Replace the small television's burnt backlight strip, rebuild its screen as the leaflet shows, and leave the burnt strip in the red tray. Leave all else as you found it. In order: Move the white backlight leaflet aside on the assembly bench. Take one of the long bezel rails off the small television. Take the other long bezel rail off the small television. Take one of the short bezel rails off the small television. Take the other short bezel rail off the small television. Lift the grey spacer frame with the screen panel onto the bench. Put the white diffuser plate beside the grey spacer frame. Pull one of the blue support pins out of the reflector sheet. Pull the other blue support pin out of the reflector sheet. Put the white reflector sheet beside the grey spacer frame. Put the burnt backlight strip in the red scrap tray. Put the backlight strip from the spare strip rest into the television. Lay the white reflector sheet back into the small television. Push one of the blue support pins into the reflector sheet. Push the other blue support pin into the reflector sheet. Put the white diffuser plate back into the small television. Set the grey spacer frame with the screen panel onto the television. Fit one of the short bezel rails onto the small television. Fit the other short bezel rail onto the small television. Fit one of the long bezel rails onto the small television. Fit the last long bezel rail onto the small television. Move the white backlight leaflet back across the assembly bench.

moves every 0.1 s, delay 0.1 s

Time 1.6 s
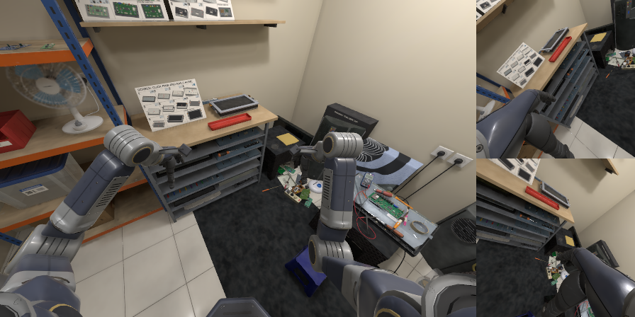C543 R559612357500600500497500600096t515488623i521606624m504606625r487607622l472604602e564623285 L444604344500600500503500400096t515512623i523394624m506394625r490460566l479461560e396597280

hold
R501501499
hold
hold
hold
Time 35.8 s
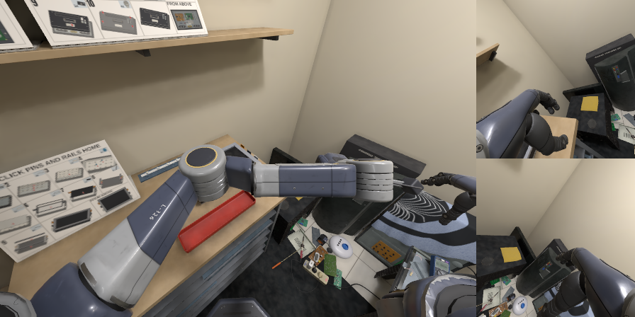C543 R638598313506598521527478594096t515488623i521606624m504606625r487607622l472604602e607605223 L569598332506597522474523406050t515486624i524420626m507421626r490460566l479460559e480561305

R499506499e502502499 L499506499e501502499
R499513499e502509499 L499513499e501509499
R499519499e501517500 L499519499e501517499
R499524499e499522501 L499524499e501521499
R499526499e499523501 L499526498e501522500
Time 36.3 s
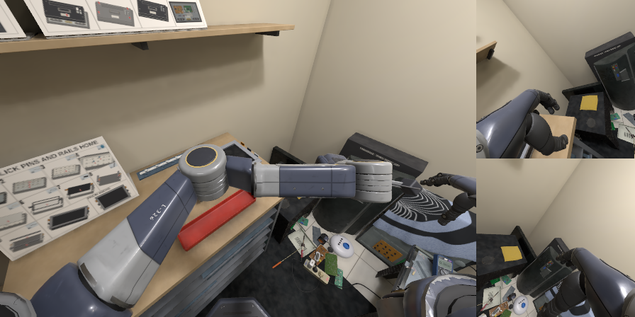C543 R638599313506598521527478594096t515488623i521606624m504606625r487607622l472604602e607604223 L569599333506597522474523406050t515486624i524420626m507421626r490460566l479460559e480560305

R499524498e500522500 L498524498e501522500
R499521498e501520500 L498522499e501522499
R498520498e501519501 L499520499e501520499
R499520499e501519501 L499520499e502519499
R499521499e501519501 L499521499e501519499
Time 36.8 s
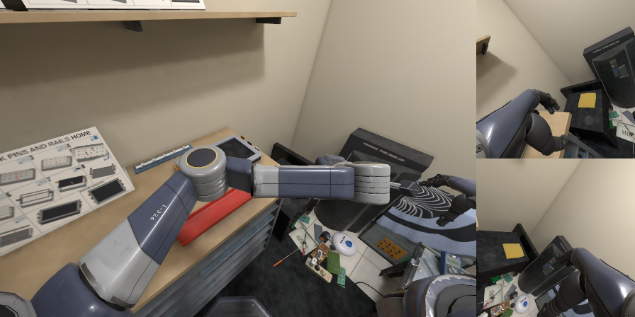C543 R638600313506598521527478594096t515488623i521606624m504606625r487607622l472604602e606605223 L569600332506597522474523406050t515486624i524420626m507421626r490460566l479460559e480560305

R499520499e502518501 L499521499e501520499
R499519499e502518501 L499520499e501520499
R499519499e502518501 L499519498e501519499
R499520499e501519501 L499520498e501519499
R499520499e502518501 L499520499e501519499
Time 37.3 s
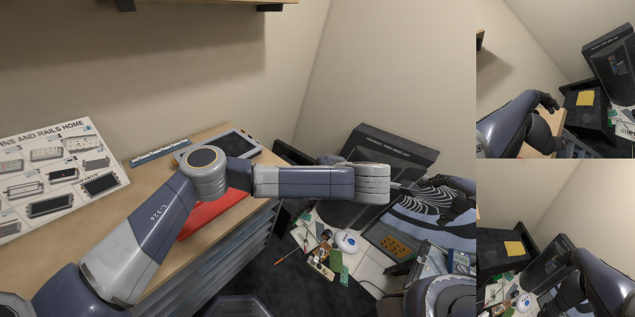C543 R638600313506598521527478594096t515488623i521606624m504606625r487607622l472604602e606605223 L569600332506597522474523406050t515486624i524420626m507421626r490460566l479460559e480560305

R499518499e503517501 L499518499e501518499
R499514499e505514501 L499514499e501516499
R499508499e504508501 L499508499e501509499
hold
hold
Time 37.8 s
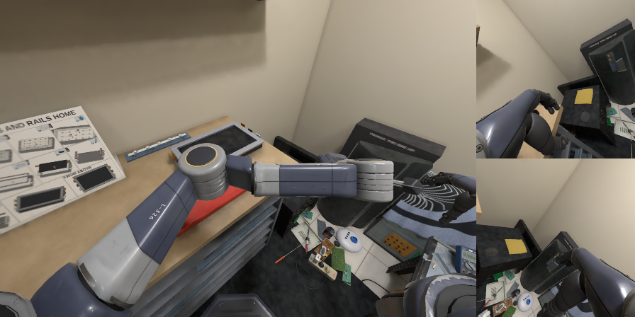C543 R638598313506598521527478594096t515488623i521606624m504606625r487607622l472604602e607605223 L569598332506597522474523406050t515486624i524420626m507421626r490460566l479460559e480560305

hold
hold
hold
B500500502
B500499509
B501498519
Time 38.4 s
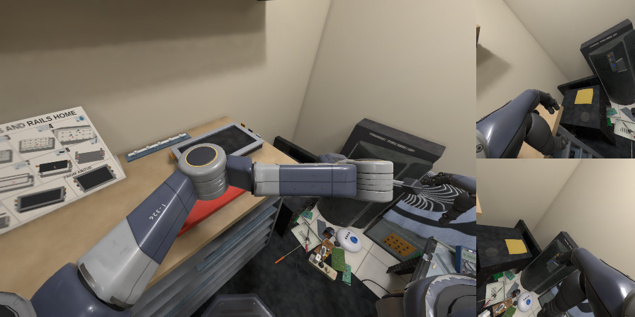C543 R638598313506598521527478594096t515488623i521606624m504606625r487607622l472604602e607605223 L569598332506597522474523406050t515486624i524420626m507421626r490460566l479460559e480560305

B501496529
B501495538
B502494546
B503494554
B503493562
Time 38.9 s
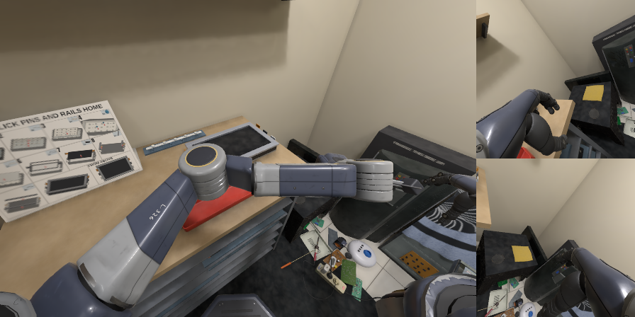C543 R638598313506598521527478594096t515488623i521606624m504606625r487607622l472604602e607605223 L569598333506597522474523406050t515486624i524420626m507421626r490460566l479460559e480560305

R498500499 B502492568
B502491572
L499500498 B503491576
B504491579
B504490580
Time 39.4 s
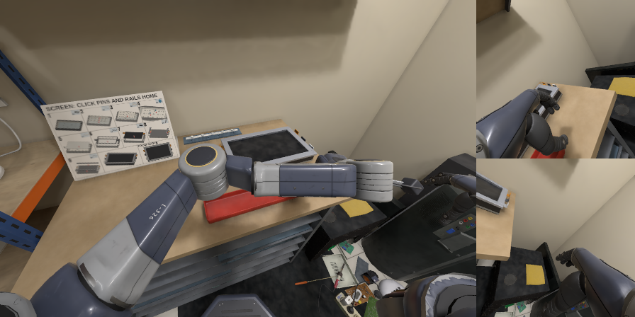C543 R638598313506598521527478594096t515488623i521606624m504606625r487607622l472604602e607605223 L569598332506597522474523406050t515486624i524420626m507421626r490460566l479460559e480560305

B503490580
B503491579
B503491577
B503491573
B503492568
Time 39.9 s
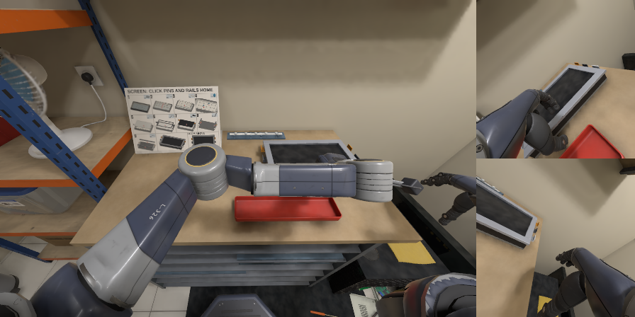C543 R638598313506598521527478594096t515488623i521606624m504606625r487607622l472604602e607605223 L569598332506597522474523406050t515486624i524420626m507421626r490460566l479460559e480560305

B503493562
B502493555
B501494547
B501496539
B501497530
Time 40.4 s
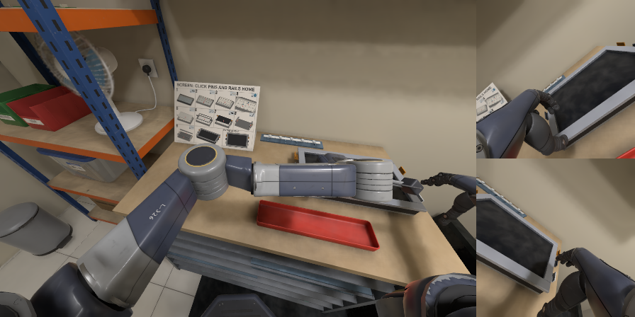C543 R638598313506598521527478594096t515488623i521606624m504606625r487607622l472604602e607605223 L569598332506597522474523406050t515486624i524420626m507421626r490460566l479460559e480560305

B501497520
B501498510
hold
hold
hold
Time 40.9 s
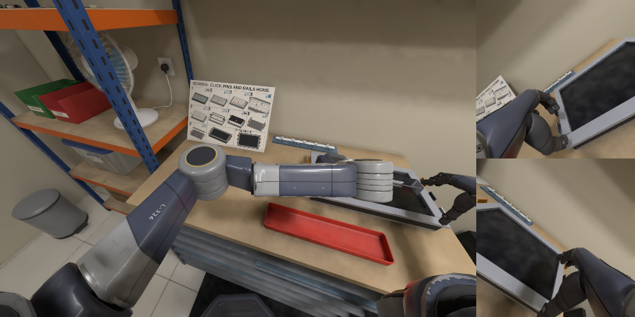C543 R638598313506598521527478594096t515488623i521606624m504606625r487607622l472604602e607605223 L569598332506597522474523406050t515486624i524420626m507421626r490460566l479460559e480560305

hold
hold
hold
Lt500501500i500498500m500501499
Lt500507501i498491501m499513493
Lt500516501i495482500m498529477
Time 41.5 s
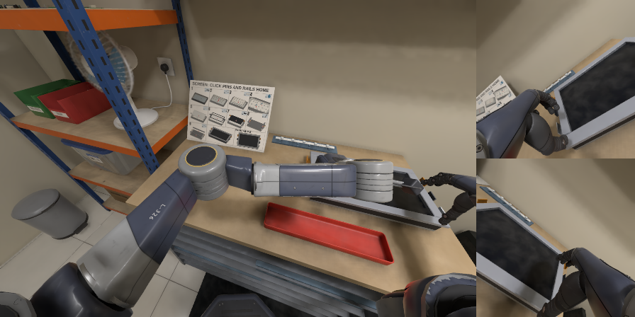C543 R638598313506598521527478594096t515488623i521606624m504606625r487607622l472604602e607605223 L569598332506597522474523406051t515486624i524419626m507422625r490460566l479460559e480560305

Lt500522499i494479498m499532459
Lt500519498i494483497m502521462
Li496491498
Lm500502492
Lm500500495
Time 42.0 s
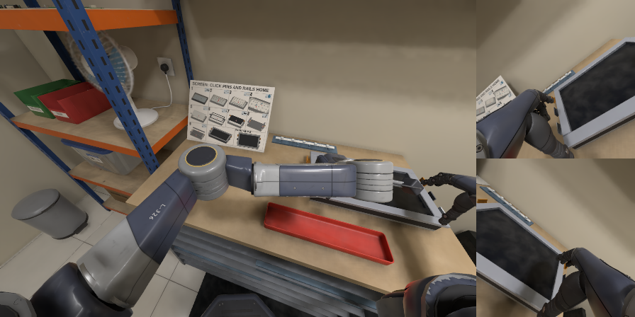C543 R638598313506598521527478594096t515488623i521606624m504606625r487607622l472604602e607605223 L569598332506597522474523406071t515512623i516394624m506457579r490460566l479460559e480560305

Lm500499495
Rm500498500
Ri498500500m500481499r500489501l500498501 Lm500500499
Ri496500500m500456485r500458494l502476507
Ri495500500m502445462r502437467l506446496
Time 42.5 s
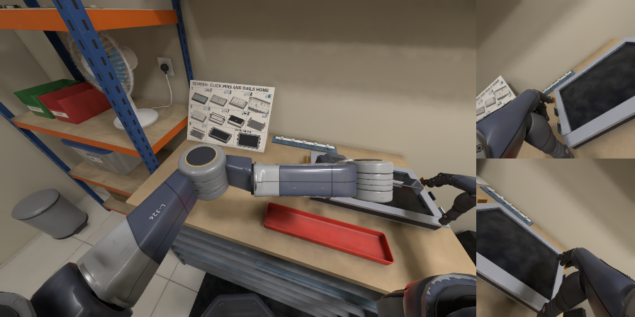C543 R638598313506598521527478594096t515488623i520606624m504594625r487600622l472602603e607605223 L569598332506597522474523406072t515512623i515394624m506456574r490460566l479460559e480560305

Rm502459456r503449447l507439468
Ri498500500m502482469r502476457l505461455
Rl501489465
Rm500499494r500500496l500501484
Rm500500495r500500498l500501494
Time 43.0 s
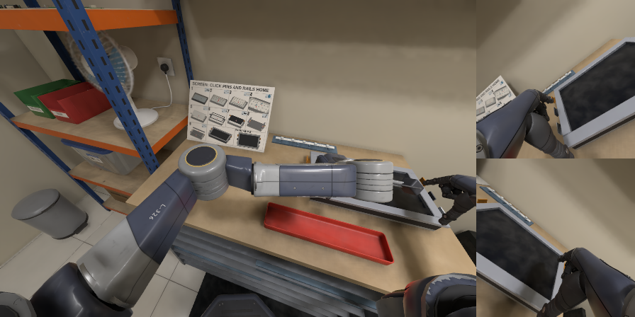C543 R638598313506598521527478594072t515488623i516605624m506544579r490539571l478538564e607605223 L569598332506597522474523406072t515512623i515394624m506457575r490460566l479460559e480560305

Rr500501495l501500497
R499501498t500501500i500499500e499503505 L499501498t500499500i500501500
R500503498t500509502i500491502e497507507 L500503498t500491502i500509502
R500504498t500512501i500488501e497507507 L500505498t500488501i500511501
R500505497t500514499i500485496e496507506 L501505498t500486500i499516497
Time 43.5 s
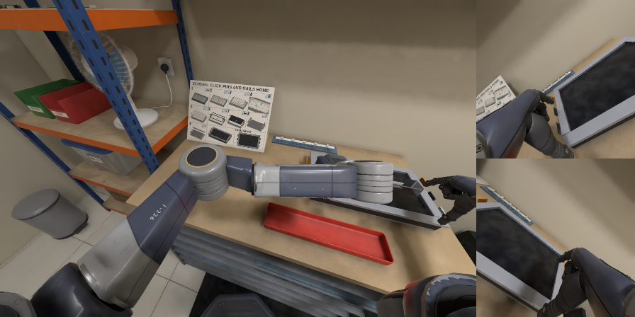C543 R639599312506597521527478594064t515493624i516600625m506544574r490540566l479539560e606607224 L570599332506597522474523406064t515507624i515400625m506457575r490460566l479460559e480561305

R500505497500501500500t500511495i500488492e496507505 L501505498500501500500t500489495i500513492
R501505497t500511489i501486483e496507505 L501506498t500489489i501514483
R500506497t501512484i501489486e495507506 L500506498t500488484i501511486
R500506496t501511487i501490491e495507506 L501506497t501490486i501510491
R500505496t500508492i500497498e495507505 L501506497t501492492i500503498
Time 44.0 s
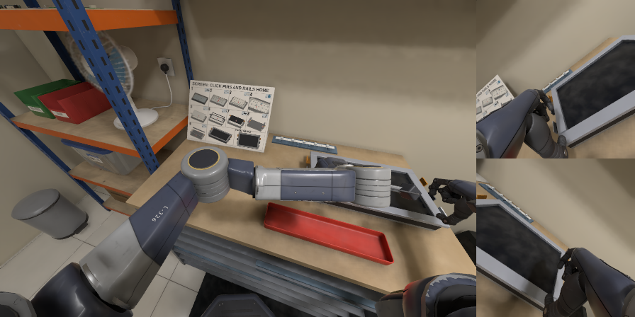C543 R639602311506598521528478594031t516514611i517577608m506544574r490540566l479539560e603611227 L570602332506597522473523406031t516486611i516423609m506457575r490460566l479460559e481562305

R501505497t500503497i500497500e496506505 L501506498500501500500t500497497i500503499
R501506497500501500500i500499500e496506505 L501505498t500498500i500501500
R500506497t500504499i500496499m500500499r500500499l500500499e495506506 L500506498t500496499i501504499m500500499r500500499
R500505497t500503500i500499500m501500500r500501500e495506506 L500506497t500497500i500501500r500499500
R501505497t500503500i501496499m500500499r500500499e496506506 L501505497t500497499i500504499r500500499
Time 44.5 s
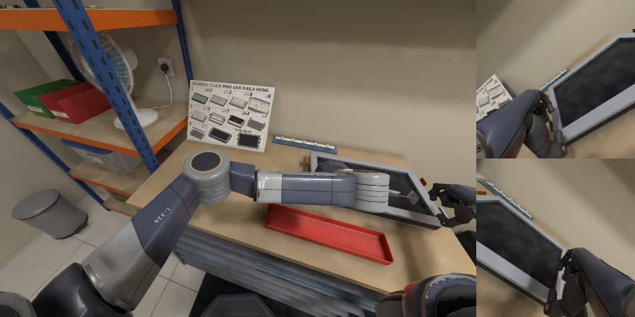C543 R640605310506598521528478593022t516520606i517572607m506544574r490540566l479539559e600615230 L571605331506597522472522407022t516479606i517428607m506456574r490460566l479460559e482564304

R501505497t500506499i501493498m500500497r500500497l500500498e496506505 L501506497500501500500t501494499i501507498m500500497r500500497l500500498
R500505497t501500500i500499500m500500501r500500501l500500501e495505505 L501506498t501500500i500501500m500500501r500501500l500501500
R500506497500501500500t500498500i499504501r500500501l500500501e495505505 L500506498i499496501m500500501r500500501
R500506497t500497501e495506505 L500506498
R501505496e495505505 L501506498l500500501
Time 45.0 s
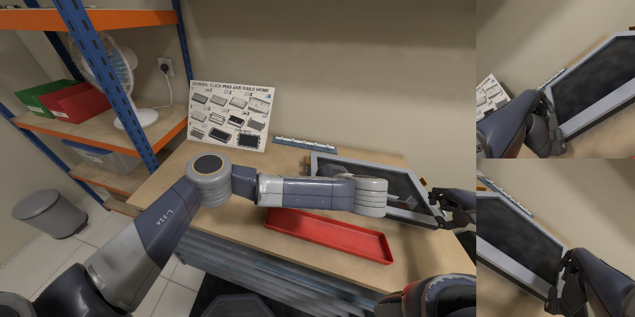C543 R641608309506597521529478593020t517522606i517571607m506544574r490540566l478539560e597619233 L572608330506597521471522407020t517477606i517429607m506457574r490460565l479461559e482565304

R500507497e494505505 L501507498500501500500
R500510498e493507505 L500509498
R500511498e492507506 L499510498
R500509498e493506506 L500510498
R499506499 L500507499
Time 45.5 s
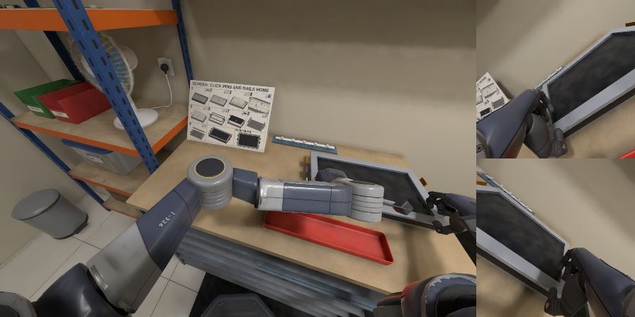C543 R641612308506597521529478593021t516522606i517572607m506544575r490540566l478539560e592622236 L573612329506598521470522407021t517478606i517428607m506456574r490460566l478461560e483567303

R499503499 L499503499
hold
hold
hold
R499503499 L499502499
R500506499500501499500e495504505 L499505500
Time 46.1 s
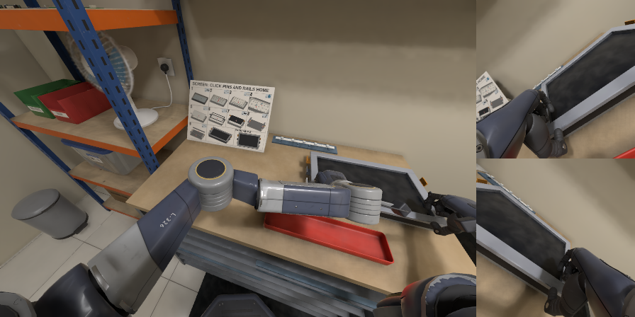C543 R641614308506597521529478593021t516522606i517572607m506544575r490540566l478539560e591623237 L573614329506598521470522407021t517478606i517428607m506456574r490460566l478461560e483568303

R500509499e492506508 L499509500
R499510499e492506507 L498510500
R499509499e493505505 L499509499501500499500
R499506499e496503505 L499506499
hold
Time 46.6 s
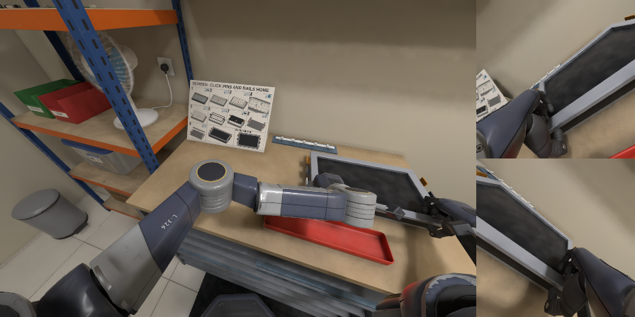C543 R641618308507597521530478593021t516522606i517572607m506544575r490540566l478539560e587626239 L573618330507597522471523407021t517478606i517428607m506456574r490460566l478461560e483570303

hold
hold
Rt501508500i501492500 Lt501492500i501508500
Rt500507500i500498500 Lt500494500i500502499
R499501499t501509497i502492497m500500498r500500498l501501498 Lt500491498i501508497m500500498r500500498l501499498
Rt500498500i501495500m499500500r500500501l501500500 Lt499504500i500504500m500500501r500500501l501500500
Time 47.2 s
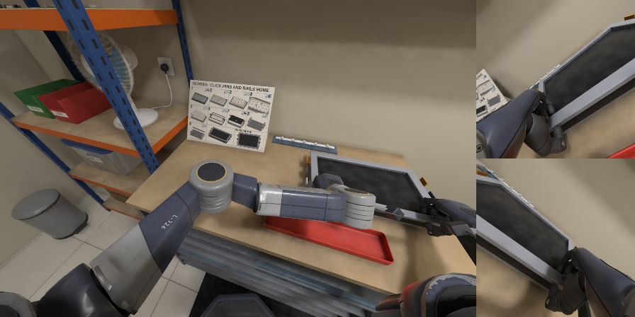C543 R641618308507597521530478593014t517527607i517568607m506544575r490540566l478539560e586627240 L573618330507597522471523407014t517474606i517432607m506456574r490460566l478461560e483570303

Rt500495500i500499501r500500501 Lm500500501r500500501
Rt500504498i500494498m500500499r500501500l500500499 Lt500500499i500500501m500500501r500500501l500500501
Rt501514495i502487493m501500497r500500497l500500498 L499501499t501489496i501508496m500500498r500500498l500499498
Rt502520491i504482489r500500497l501500497 Lt502479492i503516491m500500497r500500497l500500497
Rt502517493m500500497r500500497l501500497 Lt503479492i504518490m500500497r500500497l501500497
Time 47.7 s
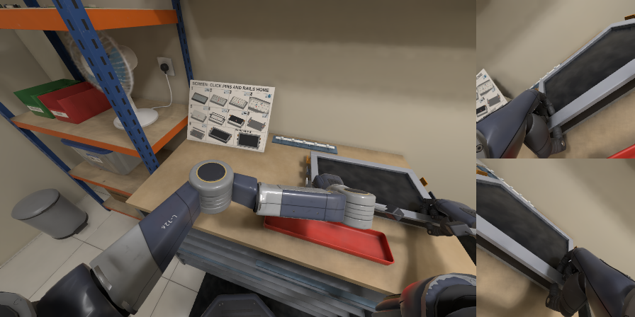C543 R641619308507598521530478593010t517529605i518565607m506544572r490540564l479539558e586627240 L573618330507597522471523407011t517473605i518436606m506457573r490460565l479460558e482570303

Rt503520492i504480489m500500497r500500497 Lt503479492i504519490m500500497r500500497l501500498
R499499499t502519492m500500497r500500497l500500498 Lm500500497r500500497l501499498
Ri503479489m500500497r500500497l500500498 Lt503480491m500500497r500500497l500500498
Rm500500497l500501498 Li504520488m500500497r500500497l500500498
Rm500500497r500501497l500501498
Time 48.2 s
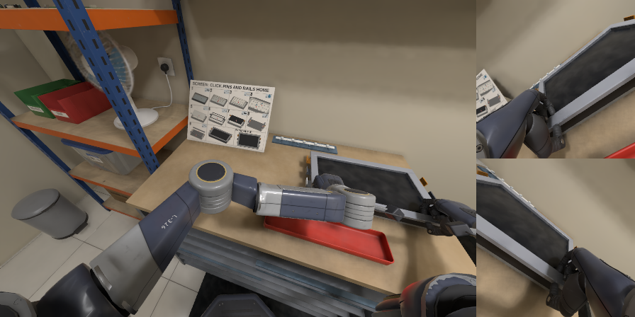C543 R642618308507597521530478593009t517530606i518565608m507544567r490540560l479539554e586627240 L573618330507597522470523407010t517471606i518436607m506457568r490460561l479460555e483570303

R498500499 L498501500t502481491i504519489m500500497r500499497l500499498
R496501499t502518492i503481489m500500497r500501498l500501498 L497502499
R492501500e494503507 L493502500t502482492i503518490m500500497l500499498
R486501500t502516492i503481489m500501498r500501499l500501499e490505509 L486502500t502483492m500499498r499499499
R478501500 L478502500i504518490l500499499
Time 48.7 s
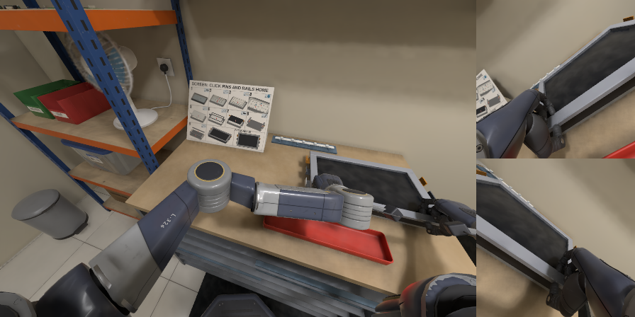C543 R640619308508597521531477592009t517530606i519565608m507544563r490541557l478541551e584627241 L572618330508597522470524408010t517471606i518436608m506456564r490459557l479459552e480570304

R471501500t503516493i503482490r499501499 L471502500t501484493i504517490m500499499r500499499
R468501501r499501499 L468503499
R469501502 L469503499t500486493i502517490r500499499e477498510
R468501503 L472503496r499499499e480499508
R468501503 L471503496t498486493i495519489e477500508
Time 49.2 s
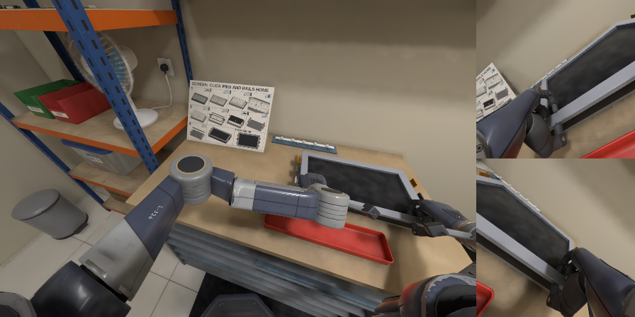C543 R628618307508597521531477592010t516530606i518564608m507545563r490542556l478541551e577631242 L559618331508597523471524407009t519469606i523434608m506455563r490458556l478458551e470570309

R469501502 L470503498499500501500t501487493i501519489
R468501502 L470503498
R468501503 L472503495
R472501503 L474503496
R477501502 L479503497
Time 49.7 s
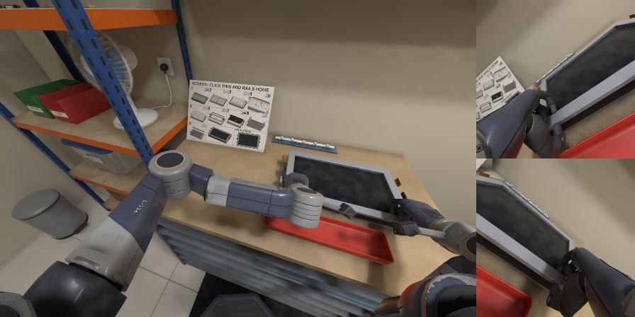C543 R615618308508597521531477592010t516530606i518564608m507545563r490542556l478541551e568634242 L546617331507597523472524407009t518469606i522435608m506455563r489457556l478458551e458571313

R482501501 L484503497e488497502
R487501501 L489503497
L493502497
Lt501487494r500499500
hold
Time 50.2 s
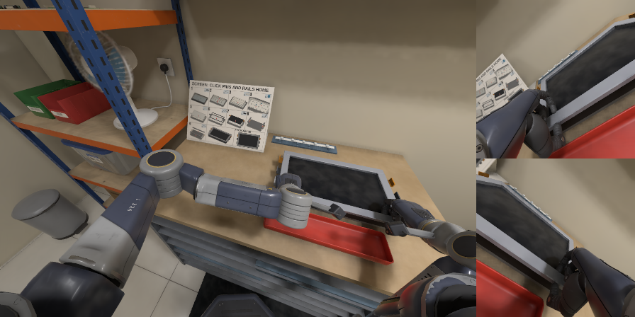C543 R610619308508597521531477592010t516530606i518565608m507545563r490542556l478541551e564635242 L541618331507597523471524407009t519469606i522435608m506455563r489457556l478458551e452571313

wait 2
Re496501508
Re493501513
Re493501513
Re494501513
Re494500513
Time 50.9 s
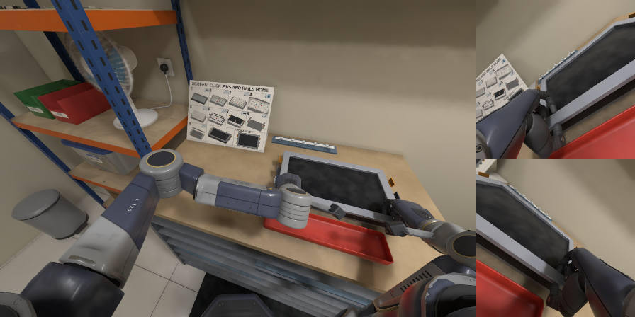C543 R610619308507597521531477592010t516530606i518565608m507545563r490542556l478541551e562635246 L541618331507597522471524407009t519469606i522435608m506455563r490457556l478458551e452571313

Re494500513 Lt502487493
Re494500513
Re494500513
Re494499513
Re493499514
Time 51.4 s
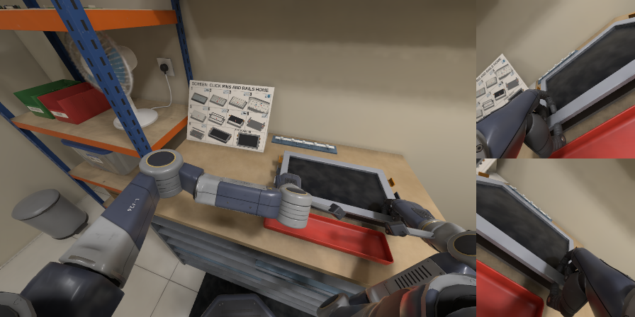C543 R610619308507597521531477592010t516530606i518565608m507545563r490542556l478541551e558635253 L541618331507597522471524407009t519469606i522435608m506455563r490457556l478458551e452571313

Re493498515
Re493498515
Re492497516
Re491496518
Re491495520
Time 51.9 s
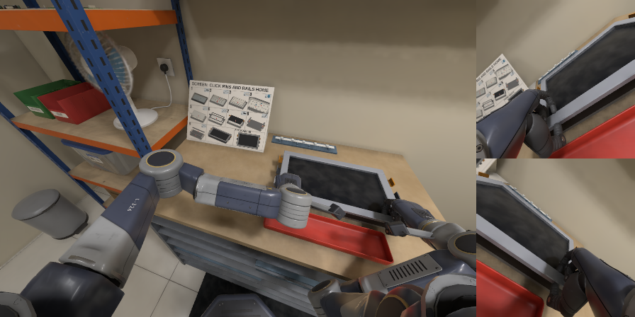C543 R610619308507597521531477592010t516530606i518565608m507545563r490542556l478541551e555634260 L541618331507597523471524407009t519469606i522435608m506455563r490457556l478458551e452571313

R498500499500500500500 L498500500500500500500
hold
Rt504515494r500501500 Lt502486494
hold
L498501499
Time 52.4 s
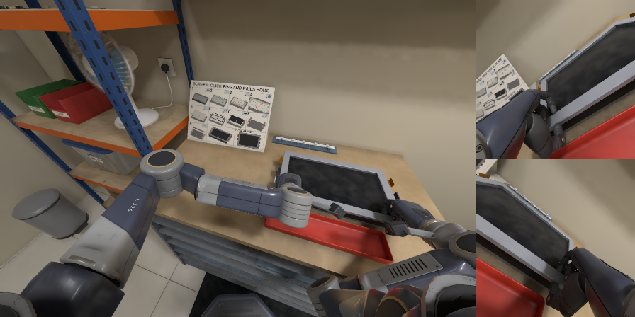C543 R611619308507597521531478592010t517530606i518565608m507545563r490542556l478541551e555634262 L542618331506597523471524407010t519470606i522435608m506455563r490457556l478458551e453571314

hold
R499500501
R499499501501500499500e504501497
R500498501e506501492 Lt503486494i499517490
R500500500500500499500e507501488
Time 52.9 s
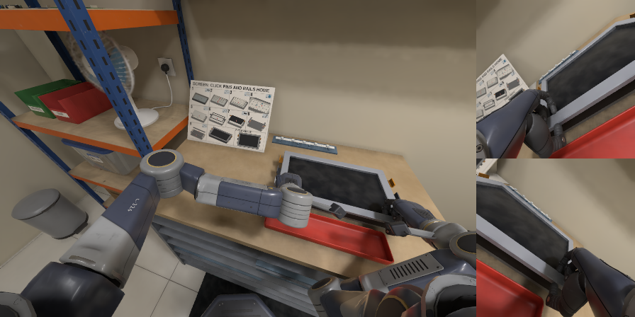C543 R611618308507597522531477592010t518529606i518564608m507545563r490543556l478541551e556634261 L542617331507597523471524407010t519470606i522436608m506455563r490457556l478458551e454571314

R500500499e508502488
R499501499500500500500e508502489
R498502499500500501500e506501490
Re503500493
hold
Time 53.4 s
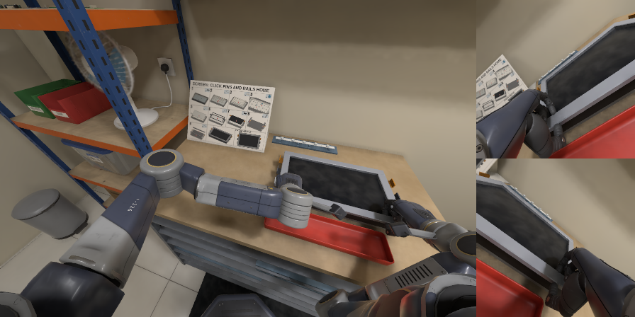C543 R611618307507598521531478593010t518529606i518564608m507545563r490543556l478541551e559635254 L542617331507597523471524407010t519470606i519436608m506455563r490457556l478458551e453571313

hold
hold
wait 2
R499500499e504501495
Re507501491
R499499499e507501490
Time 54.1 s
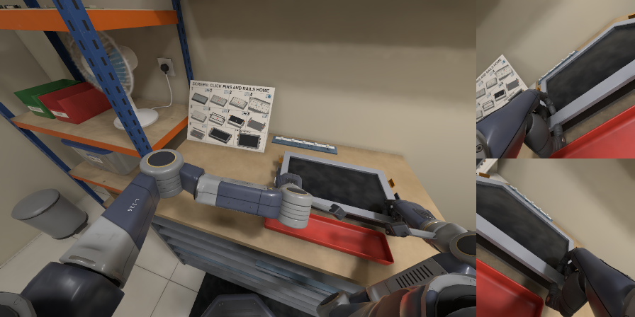C543 R611618307507598521531478593010t518529606i518564608m507545563r490543556l478541551e560635252 L542618331507597523471524407010t519470606i519436608m506455563r490457556l478458551e453571313

R499499499501501499500e506500490
R499500499e505500489
R498501498501500500500e506500490
R498502498500500501500e505499492
Rt501515494i503483490e503499495
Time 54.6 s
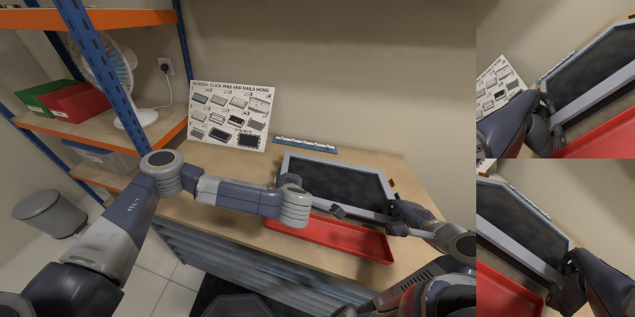C543 R611618307507597521531477592010t518529606i518564608m507545563r490543556l478541551e563635246 L542617331507597523471524407010t519470606i519436608m506455563r490457556l478458551e453570313

hold
hold
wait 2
R499501499
R499500500e505499494
R499499500501500499500e508499489
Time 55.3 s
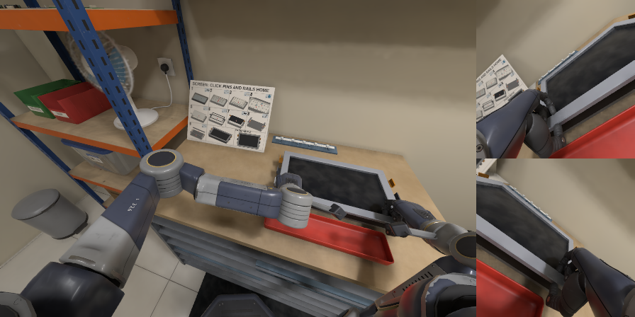C543 R611618307507598521531478592010t518529606i518564608m507545563r490543556l478541551e564635245 L542617331507597523471524407010t519470606i519436608m506455563r490457556l478458551e453571313

Re509499487
R499500499e509498487
R499501499500500500500e507497488
R498502498e505497491
Re503499494
